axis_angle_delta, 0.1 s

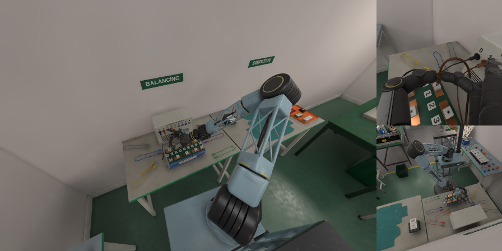R 605 121 200, 30 85 -43, 94 -33 0, 5, tips 0 -15 156, 30 108 170, 0 13 158, -30 108 171. Camera 18 176 954, 67 -23 -71, -33 -94 0

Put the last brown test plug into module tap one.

position: 0.2 1.0 -1.6; rotation: 0.71 -0.57 -0.42 0.3; gripper: 0.0; thumb: 0.0 1.6 -0.9; index: 0.0 0.0 0.0; middle: 0.0 -2.8 -1.8; ring: 0.0 0.0 -0.1
